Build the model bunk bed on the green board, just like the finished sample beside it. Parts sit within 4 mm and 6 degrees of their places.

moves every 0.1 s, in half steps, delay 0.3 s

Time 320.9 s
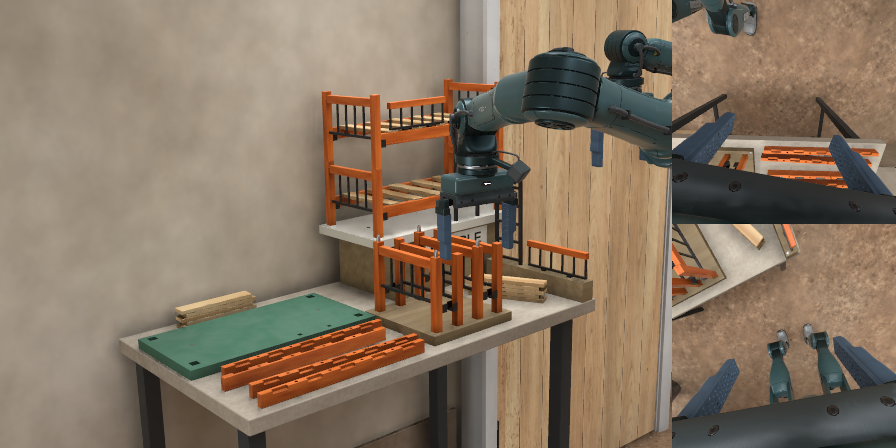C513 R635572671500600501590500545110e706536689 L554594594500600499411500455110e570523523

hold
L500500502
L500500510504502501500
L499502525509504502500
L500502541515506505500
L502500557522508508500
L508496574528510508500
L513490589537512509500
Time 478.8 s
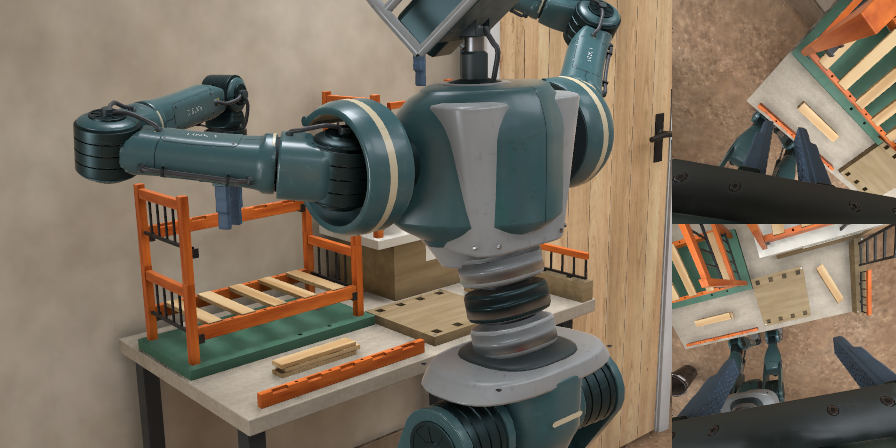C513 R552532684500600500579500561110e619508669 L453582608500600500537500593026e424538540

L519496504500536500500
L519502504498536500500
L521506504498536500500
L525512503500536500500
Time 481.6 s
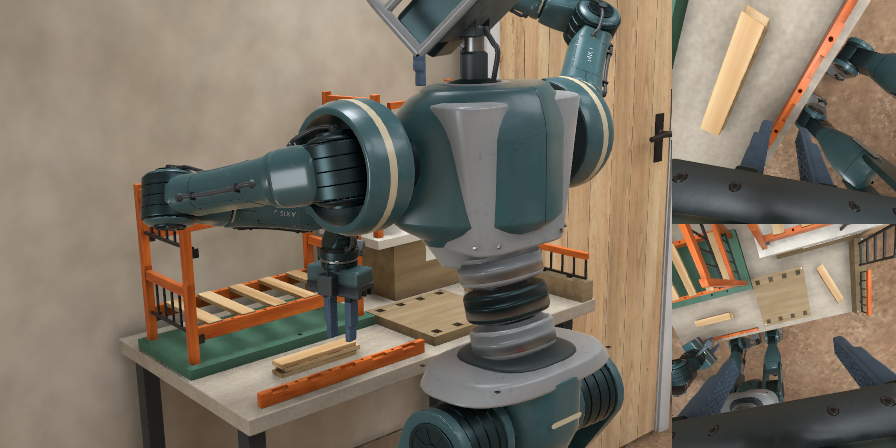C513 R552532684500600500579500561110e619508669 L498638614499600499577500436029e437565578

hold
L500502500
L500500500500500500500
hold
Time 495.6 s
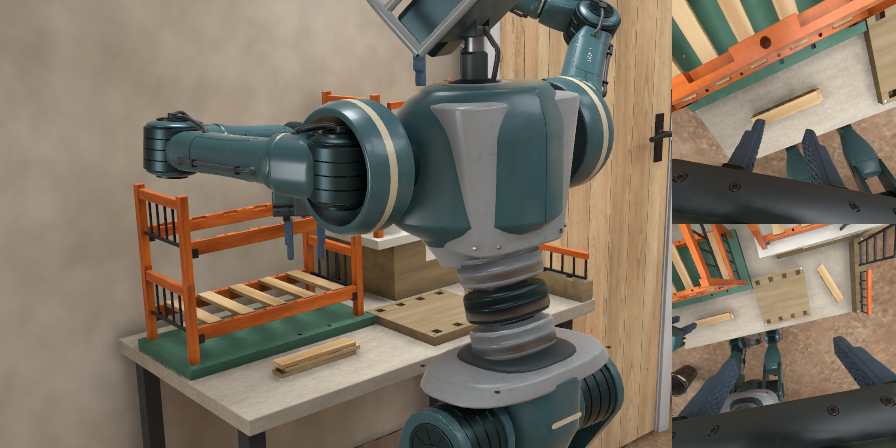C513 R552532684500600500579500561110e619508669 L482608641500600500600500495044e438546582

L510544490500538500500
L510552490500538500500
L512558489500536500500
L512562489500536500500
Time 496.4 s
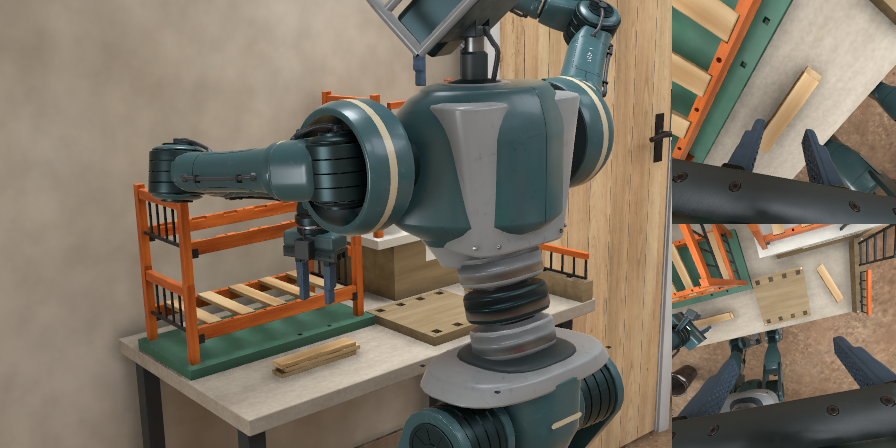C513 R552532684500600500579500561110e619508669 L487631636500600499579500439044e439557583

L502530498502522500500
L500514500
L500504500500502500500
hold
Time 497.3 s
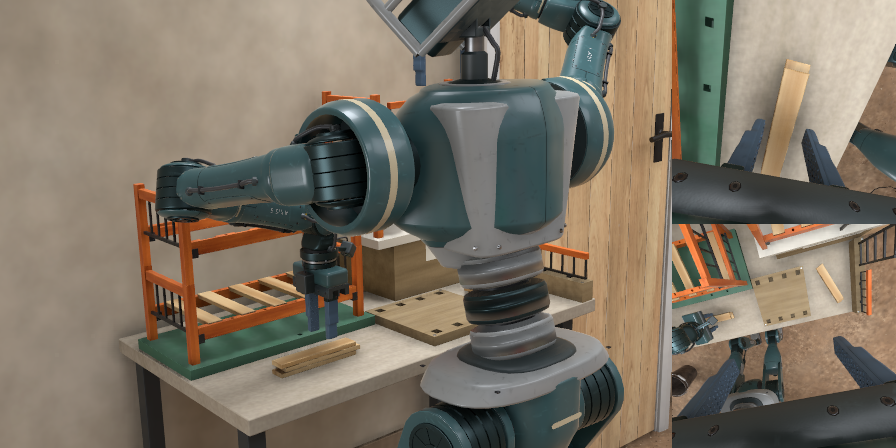C513 R552532684500600500579500561110e619508669 L488642635500600499562499422044e440563584

L500536500
L500522500
hold
hold
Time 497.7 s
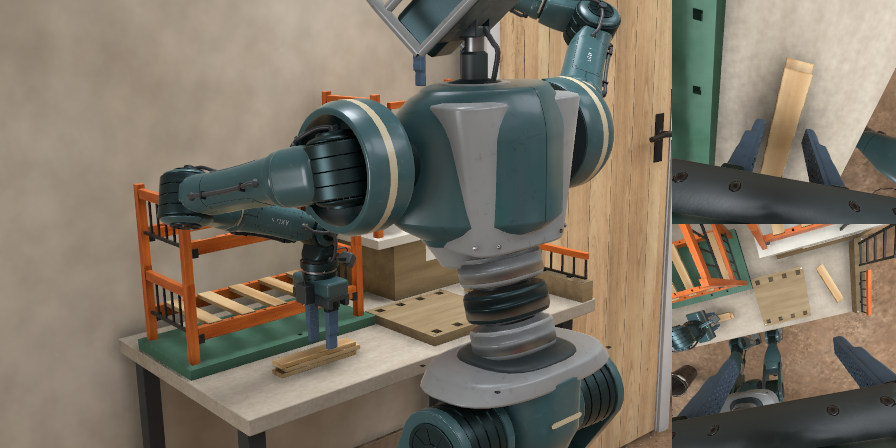C513 R552532684500600500579500561110e619508669 L488650635500600499562499422044e442567584

L500500500500500500474
hold
hold
hold
hold
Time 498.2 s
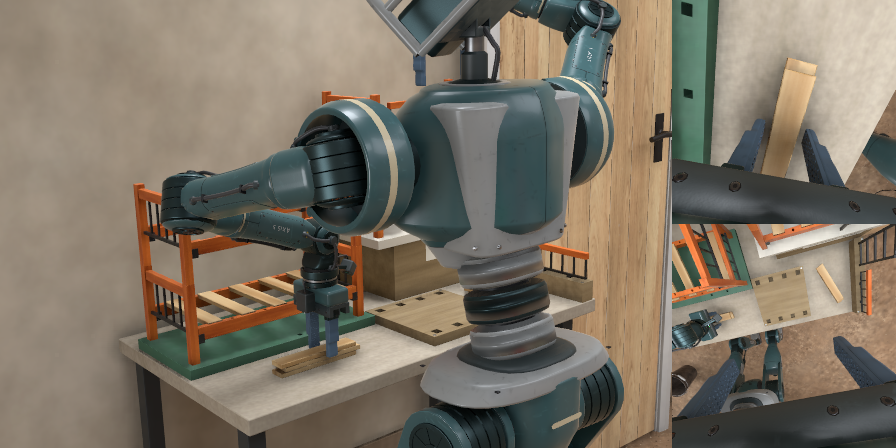C513 R552532684500600500579500561110e619508669 L488650635500600499562499422036e442567584

hold
L500496500
L500480500500502500500
L500458500500506500500
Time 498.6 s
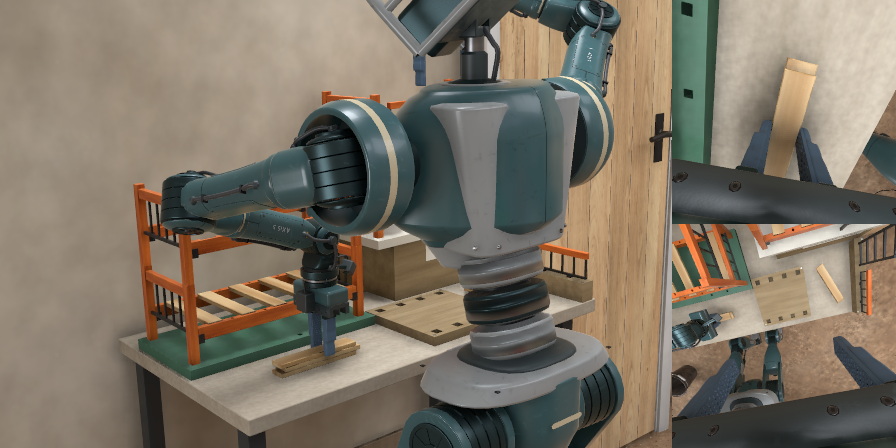C513 R552532684500600500579500561110e619508669 L488650635500600499562499422029e442567584

L499434496500516502500
L501414494500528502500e485442497
L500404492500534500500
L498402492498534500500
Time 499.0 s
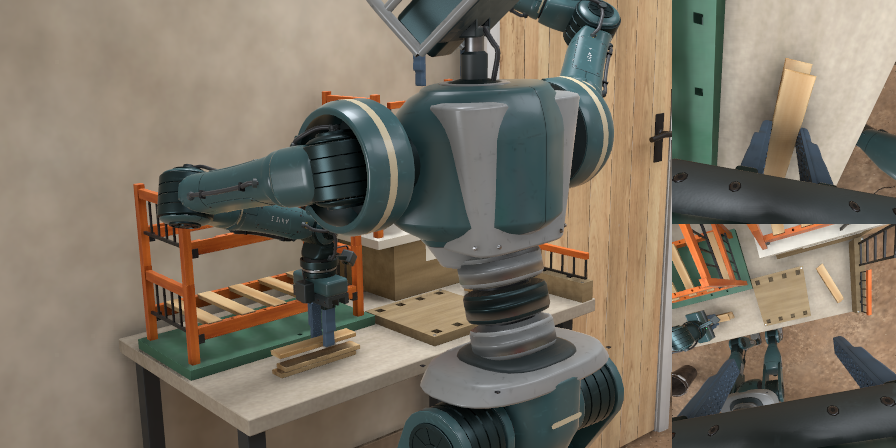C513 R552532684500600500579500561110e619508669 L488639635499600500555500416029e440562583

L499400494498534500500
L497402497498534500500
L496404501498536500500
L493408508500536500500
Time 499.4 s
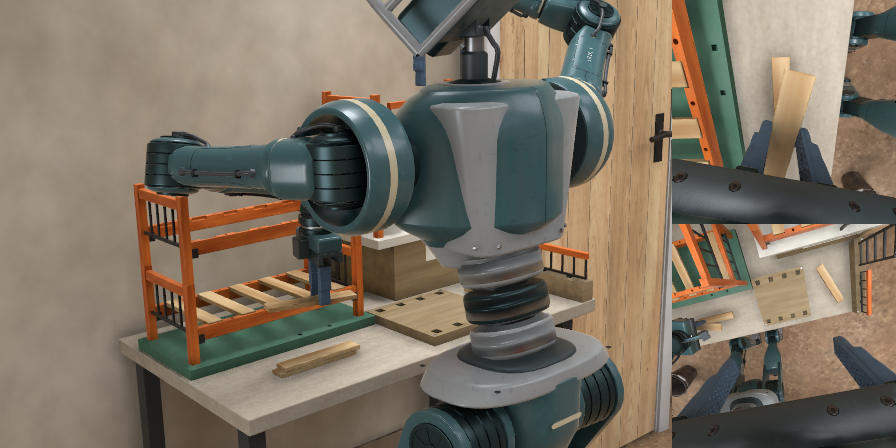C513 R552532684500600500579500561110e619508669 L488617633500600500531500405029e437549582

L488412519500534500500
L484418530498534500500
L482426539498536500500
L477436544500536500500
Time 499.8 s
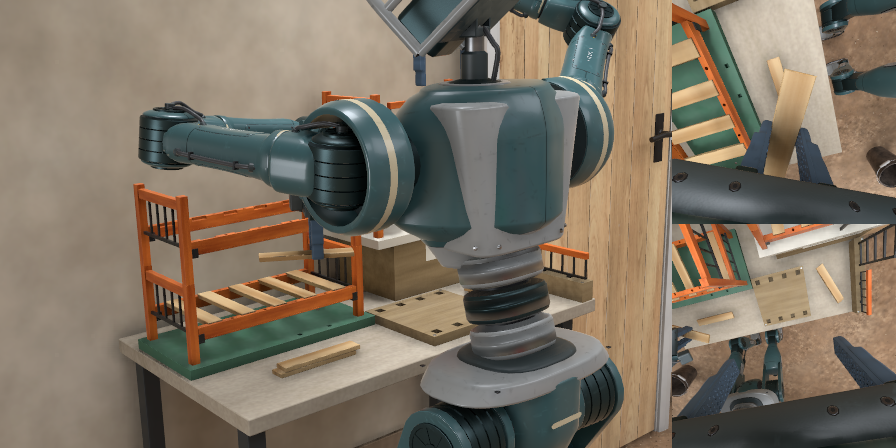C513 R552532684500600500579500561110e619508669 L486599635500600500508500400029e437539580

L472448543500534500500
L468462542500534500500
L466474540500536500500
L463484538502536500500
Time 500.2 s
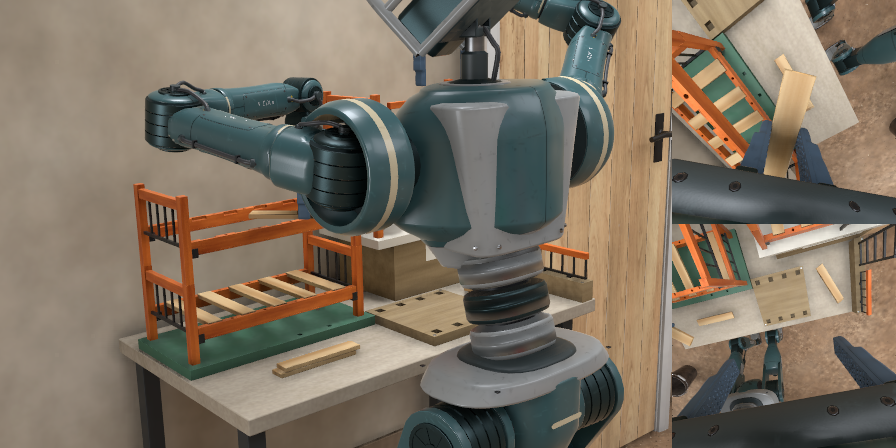C513 R552532684500600500579500561110e619508669 L481584644500600500481500402029e440533583

L462494541502536500500
L456502544500536502500
L451512547500534502500
L449520550500534500500
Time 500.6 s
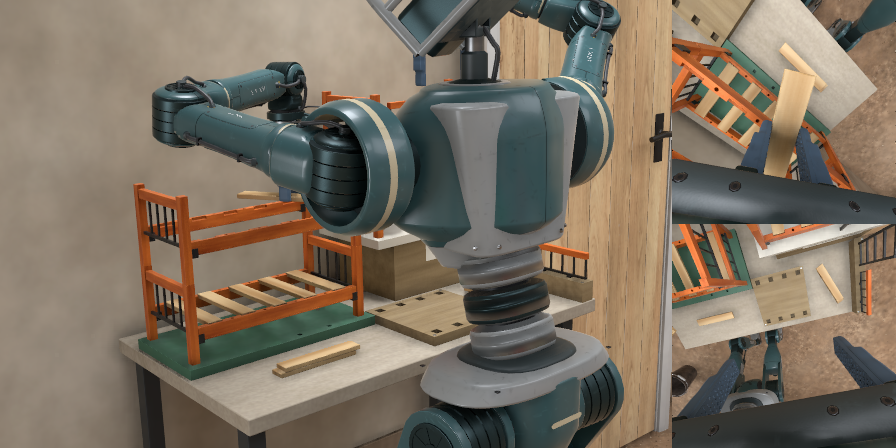C513 R552532684500600500579500561110e619508669 L473580653501600500455501411029e442533586

L449526550500536500500
L455532546502534502500
L468534533502528502500
L481532518500522500500
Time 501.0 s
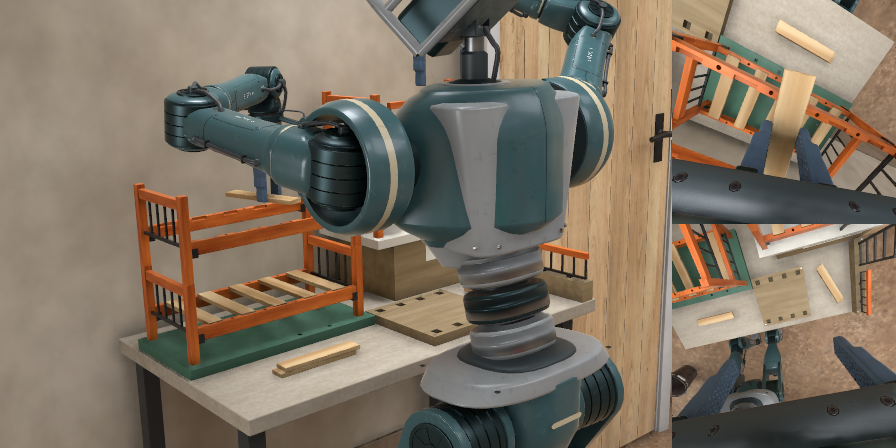C513 R552532684500600500579500561110e619508669 L462584663501600499433500426029e446537591

L491520508500512500500
hold
hold
hold
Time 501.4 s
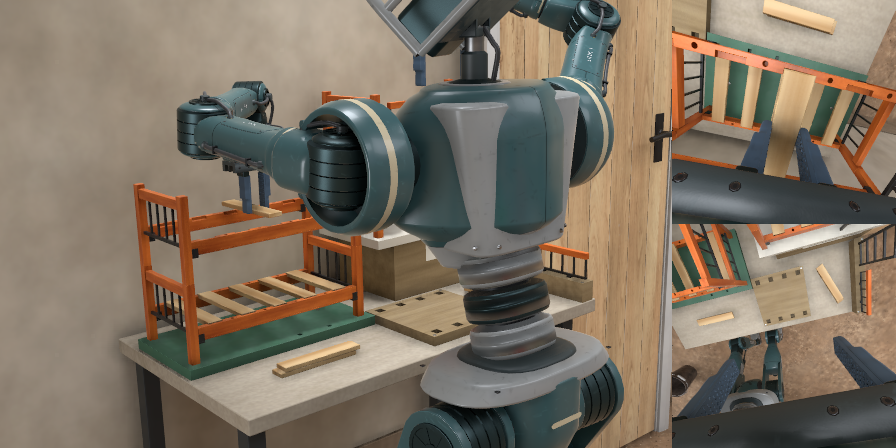C513 R552532684500600500579500561110e619508669 L457590668500600500421500438029e449540594

L500504500
L500510500
L500514500
L500514500
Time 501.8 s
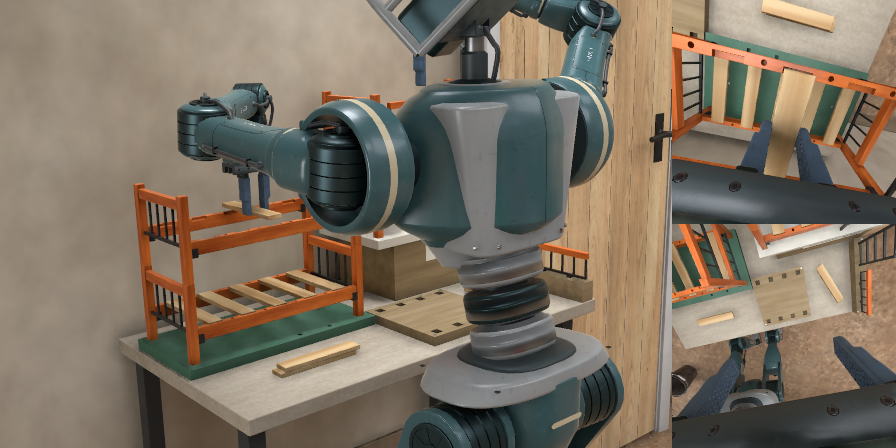C513 R552532684500600500579500561110e619508669 L457590668500600500421500438029e449540594

L500512500
L500510502
L500506500
L502502500
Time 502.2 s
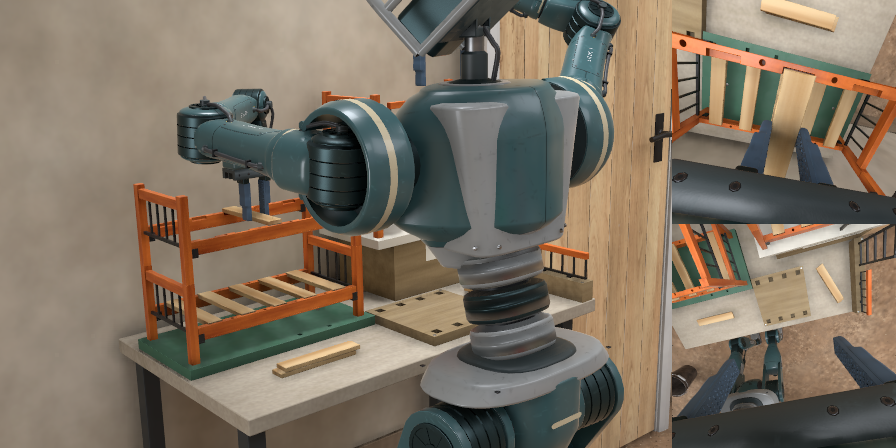C513 R552532684500600500579500561110e619508669 L457593668500600500421500438029e448542594

hold
hold
L500500500500500500511
hold
hold
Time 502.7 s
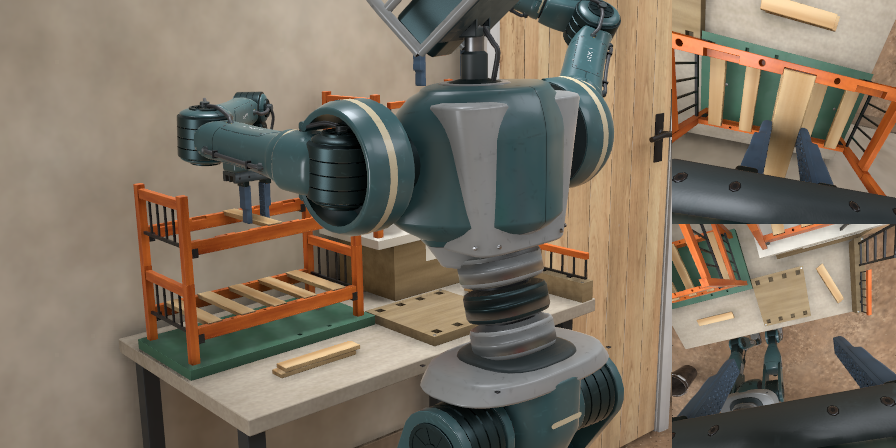C513 R552532684500600500579500561110e619508669 L457594668500600500422500438029e448542594

hold
L500488500
L500464500
L503454497500490500500
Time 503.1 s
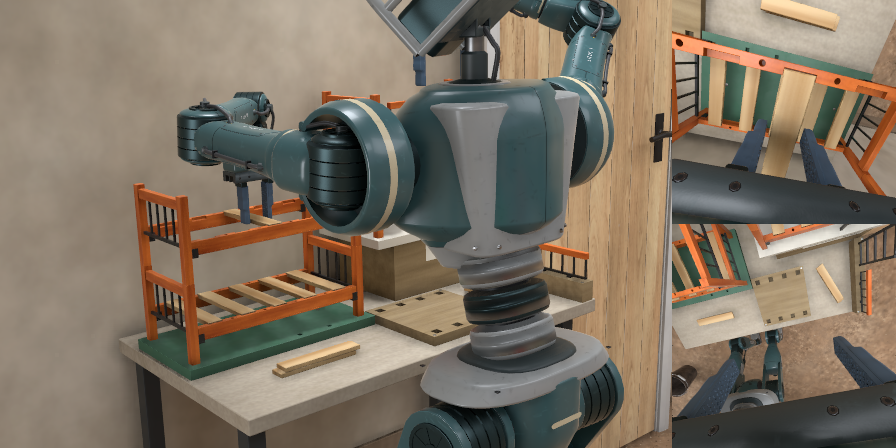C513 R552532684500600500579500561110e619508669 L457594668500600500421500438040e448542594

L508462490500476500500
L519476475500468500504
L536484458500466500500
L550496444500466500500e470486465
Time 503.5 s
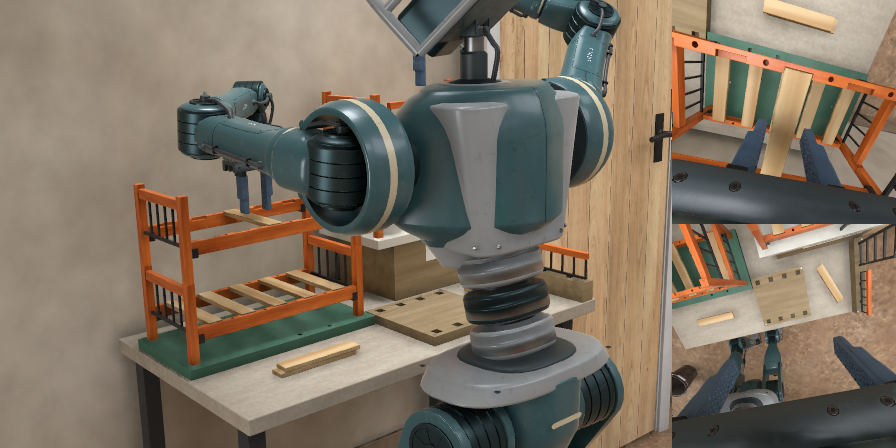C513 R552532684500600500579500561110e619508669 L458586667500600500427500432040e448538594

L557506441500464500500
L554518446500464500500
L543530454498464500500
L537538463498464498500
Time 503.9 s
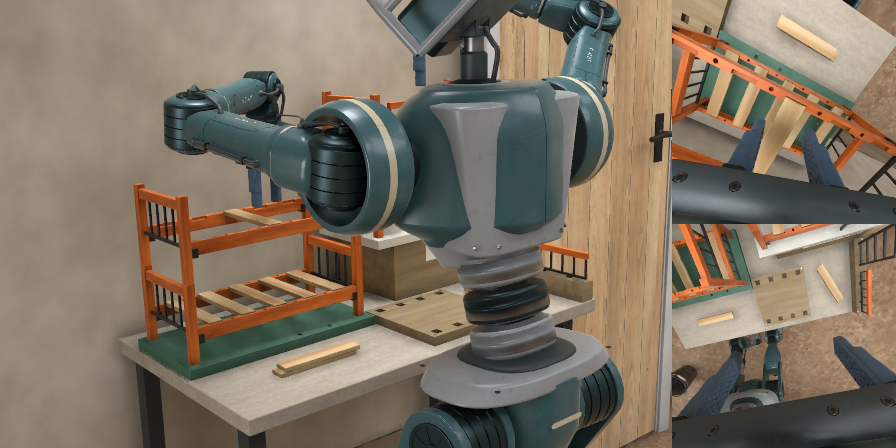C513 R552532684500600500579500561110e619508669 L468585657500600501448500415044e442536587

L533540471500464498500
L527542474500466500500
L523546475500466500500
L522550479500464500500
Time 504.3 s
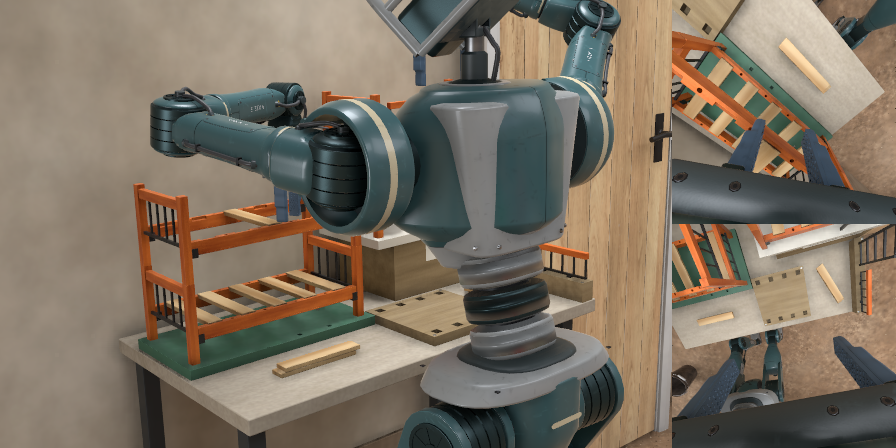C513 R552532684500600500579500561110e619508669 L477593648500600500473500404044e440538584

L521552481500464500500
L521556481500464498500
L521562481500466498500
L519568484500466500500
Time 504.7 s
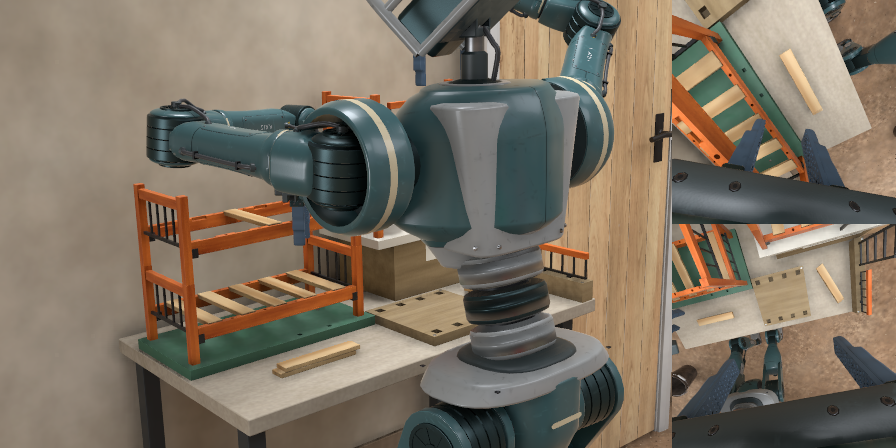C513 R552532684500600500579500561110e619508669 L481602644500600500497500400044e439543583

L517572486500464500500
L516578488500464500500
L514580489500466500500e507540505
L514580491502466500500e509538506
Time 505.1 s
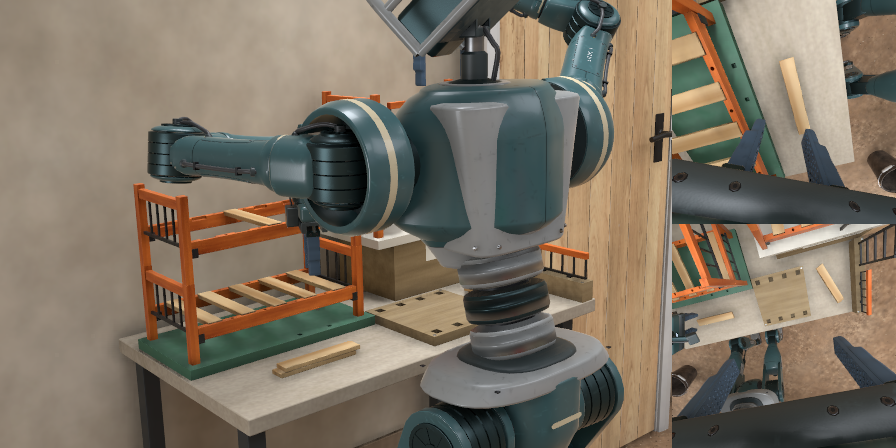C513 R552532684500600500579500561110e619508669 L486619640500600499527499404044e439551584

L512578491502464500500
L509566494500468500500
L505548497500476500500
L503528497500484500500
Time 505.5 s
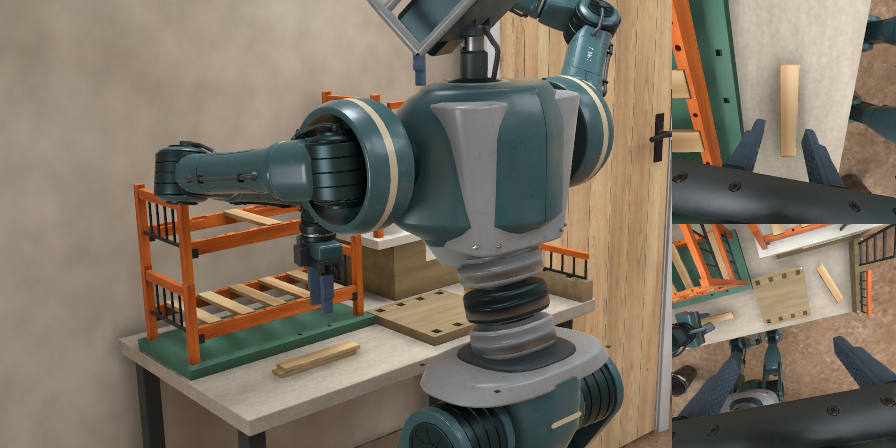C513 R552533684500600500579500561110e619508669 L489637637500600499552500414044e441560585

hold
hold
L500500500
L500500500
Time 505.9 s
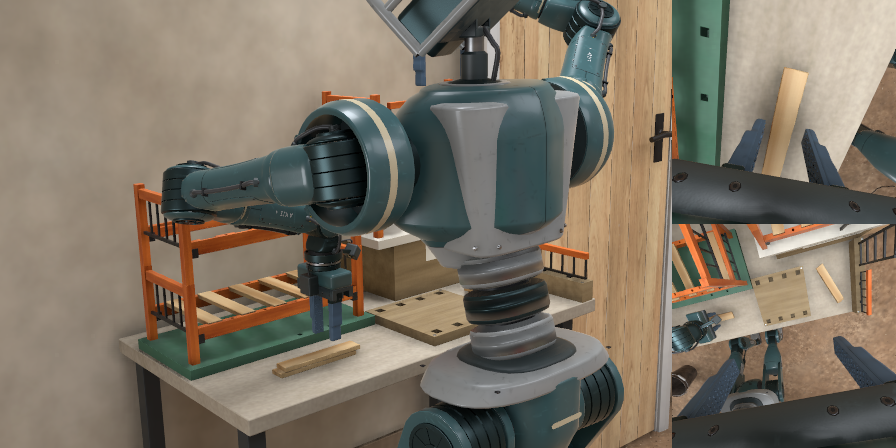C513 R552532684500600500579500561110e619508669 L490644637500600499562499422044e442564586

L500510500
L500526500
L500538500
L500540500
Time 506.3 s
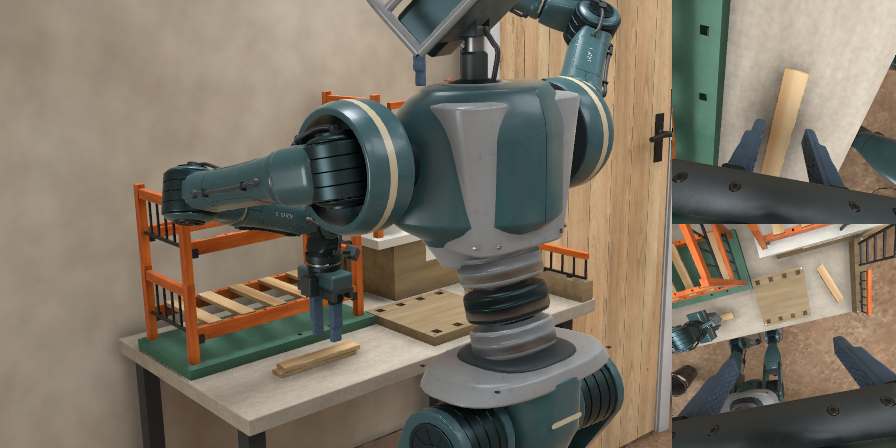C513 R552532684500600500579500561110e619508669 L490645637500600499562499422044e443565586

L500528500
L500514500
hold
hold
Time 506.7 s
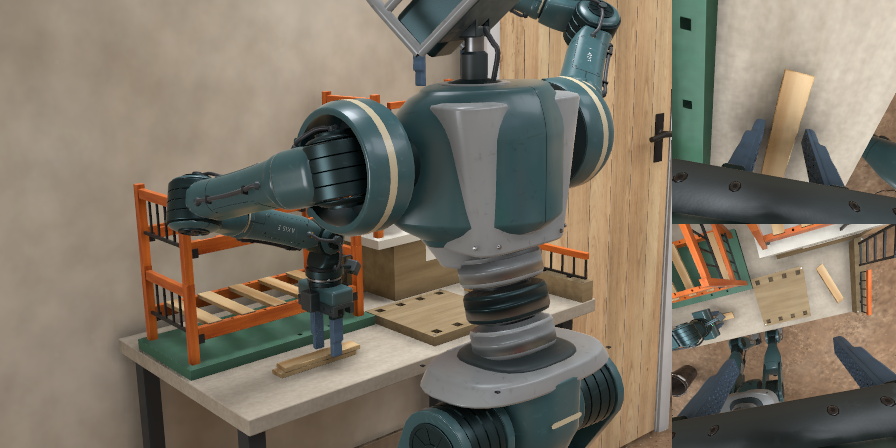C513 R552532684500600500579500561110e619508669 L490653637500600499562499422044e444569586

L500498500502500500474
hold
hold
hold
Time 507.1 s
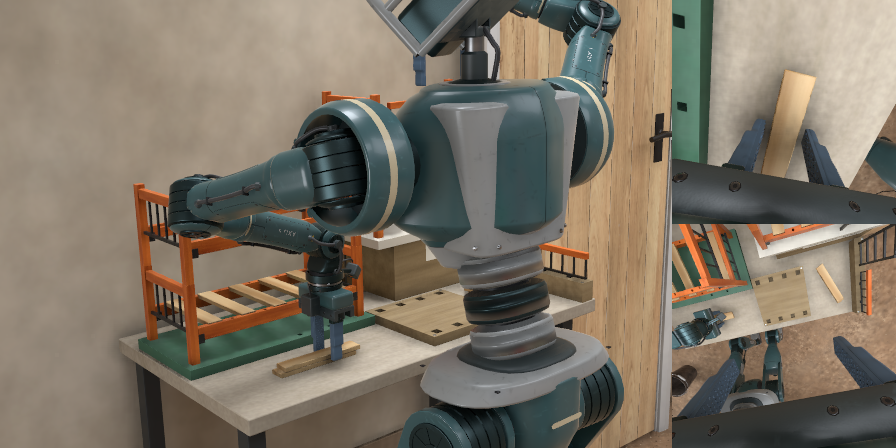C513 R552532684500600500579500561110e619508669 L490653637500600500562500422036e444569586

hold
hold
L500490500500502500500
L500470500
L498446498500510500500
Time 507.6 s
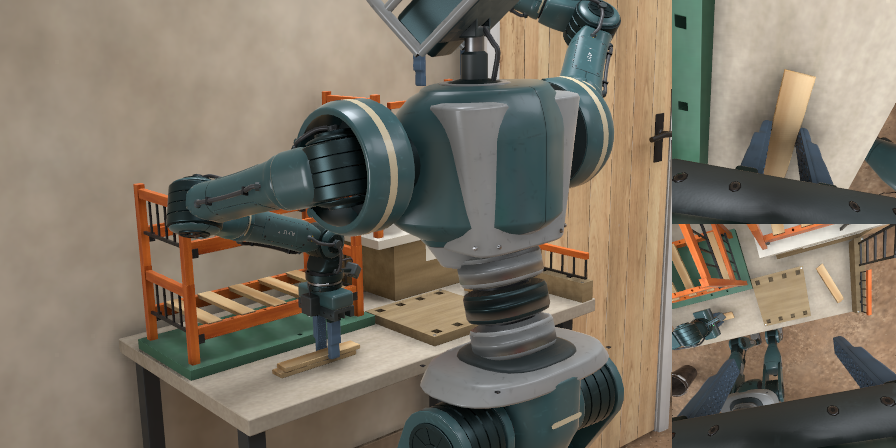C513 R552532684500600500579500561110e619508669 L490653637500600500562500422029e444569586

L495428495498524500500
L491414494498532500500
L488406490498534500500
L485404487500534500500
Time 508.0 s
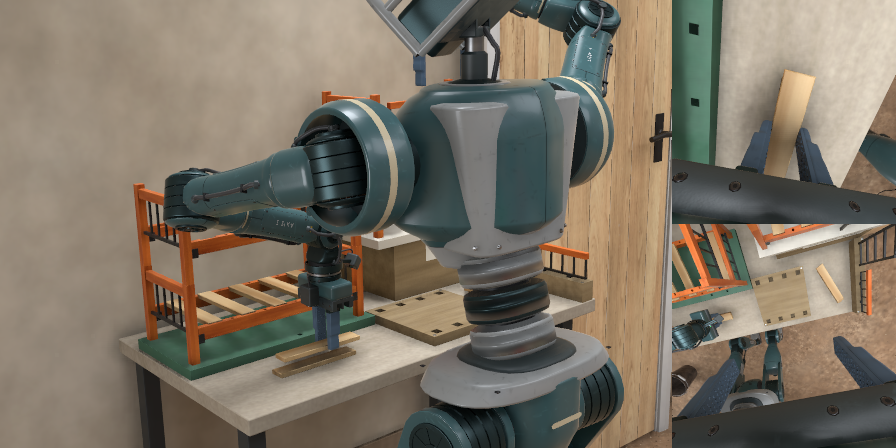C513 R552532684500600500579500561110e619508669 L489642636500600500554500416029e441563585

L483402485500534502500
L481402488498536502500
L479406490498536500500
L476408493498534500500
